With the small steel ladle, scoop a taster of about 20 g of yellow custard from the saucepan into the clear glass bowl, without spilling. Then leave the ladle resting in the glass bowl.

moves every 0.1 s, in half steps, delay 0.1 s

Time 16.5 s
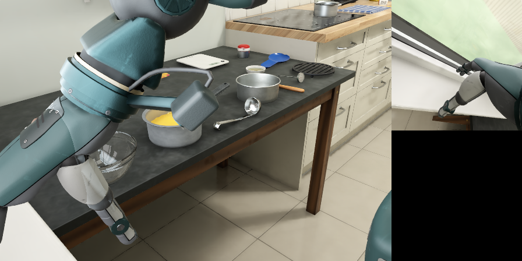C527 R469556306500600500408500461096t515488623i523605624m506606625e575492355

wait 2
Ri501500500
Ri502500500m501500500
Rm502500500
Rm502500500
hold
Ri501500500
hold
Rt500501500i501499500m500499500
R494500526498504508500t500511501i500485501m500488500
R486500563493512518500t500512501i500485501
R483498591490518525500t500515501i500487500m500488500
R480500605490520529500t500513500i500489500m500488500
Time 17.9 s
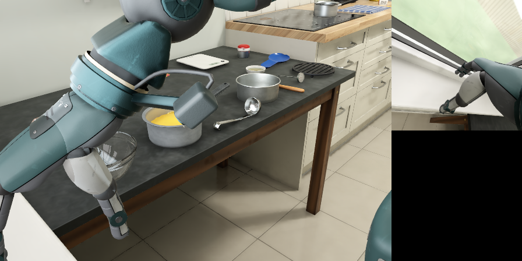C527 R467556312494600498407493465083t515497624i524593626m506597625e577491358

R481502611492520534500t500513500i500488500m500488500
R487502611494520534500t500512500i500488500m500488500
R491502614494520534500t500512500i500488500m500488500
R493502614496520532500t500510500i500488500m500488500
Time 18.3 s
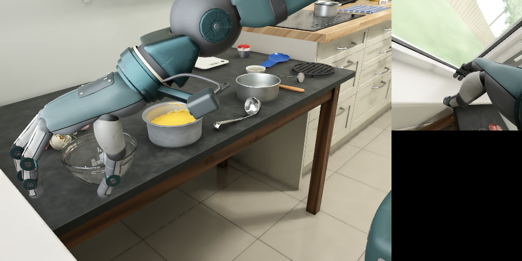C527 R462556334470595493407469480054t515512624i524580625m506583625e586487365

R497504614498520532500t500509500i500489500m500488500
R503502612498520534500t500509500i500495500m500489500
R507504613498522534500t500505500i500496500m500495500
R509504613500522530500t500504500m500496500
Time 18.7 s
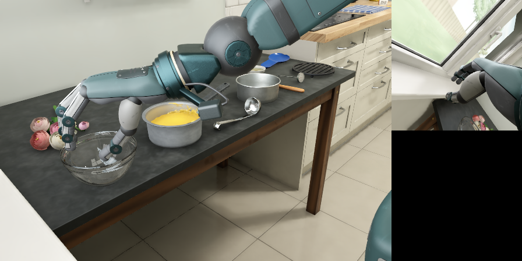C527 R461556357447585497416447495029t515523625i524567625m506569626e591485369

R513504613503522524500t500501500
R517502613503522518500t501508498i499495499m500494498
R521502613503522512500t500502500i500499500m500499500
R525502614502522506500i500501500m500501500
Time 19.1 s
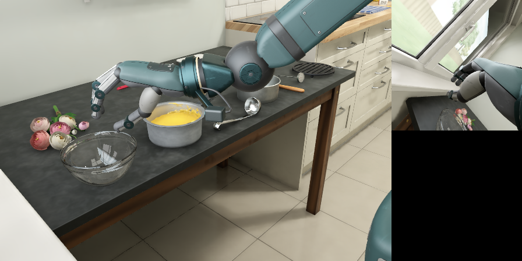C527 R463556381432573507427432507021t515527624i524564625m506564625e591485372

R531500614502524502500
R535500612502524500500
R540500611502524500500
R542502609500524500500
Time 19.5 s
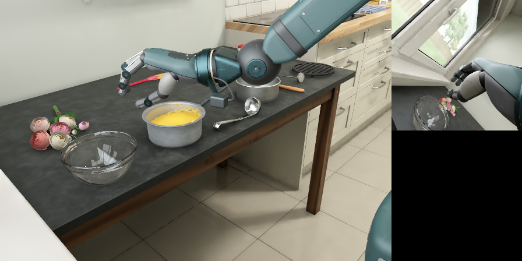C527 R470556404432571519432429518021t515528625i524565625m506565625e593485375

R548504607500524498500
R552506605500524498500
R556512601500524500500
R560520600500524500500
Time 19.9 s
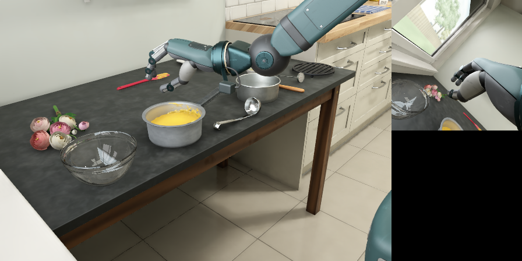C527 R479556427436571530436429529022t515528625i524565625m506565625e596485377

R563530594502522498500
R565538590502522498500
R567548584500522498500
R567554580500522498500
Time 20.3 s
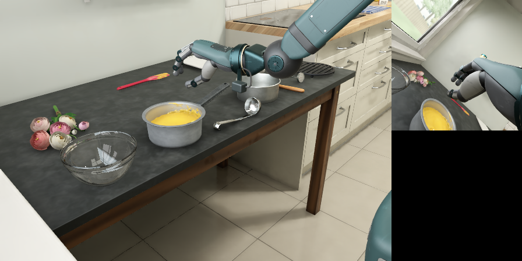C527 R492562446442570540442429539022t515528625i524565625m506565625e595485381

R568560574500520498500
R568568568500520500500
R568574564500520498500
R567576560498518498500
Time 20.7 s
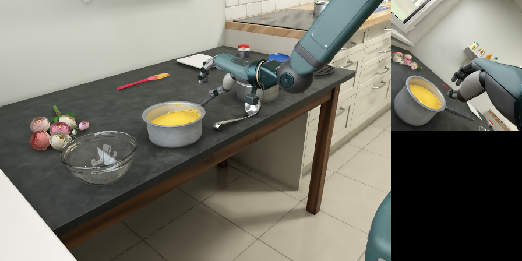C527 R507575461448570549448429547022t515528625i524565625m506565625e590488389

R565578554496518496500
R561578548496516496500
R550564537496514496500
R535542526496510496500
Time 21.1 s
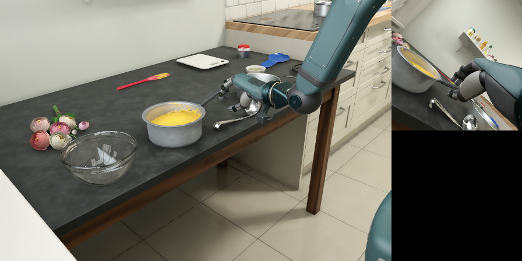C527 R520591473456572553453431555022t515528625i524565625m506565625e584494402

R521522515
R512510509
hold
hold
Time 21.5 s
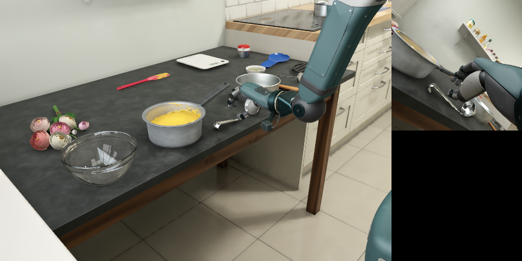C527 R525598476460574554454433558022t515528625i524565625m506565625e583496407

hold
R487524513496500498500
R475546525494498496500
R470554528
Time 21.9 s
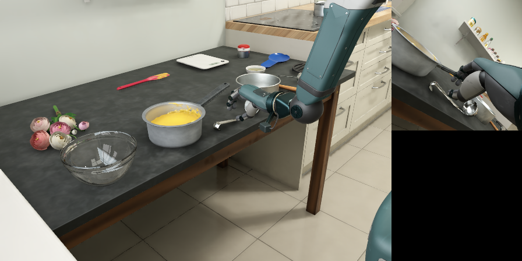C527 R524601478461575553454434559022t515528625i524565625m506565625e582498408

R477544523
R481532519502500502500
R485520515504500502500
R489512511504500502500
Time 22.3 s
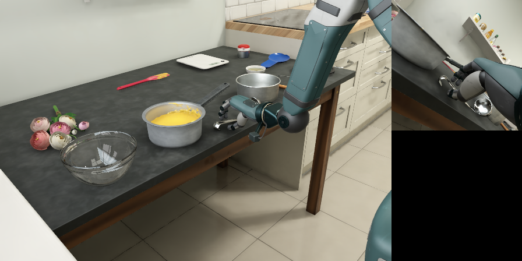C527 R519610483461575552453434559021t515529624i524565625m506565625e575505416

R492510508
hold
R498506502500500500500t500495501
Rt500494501
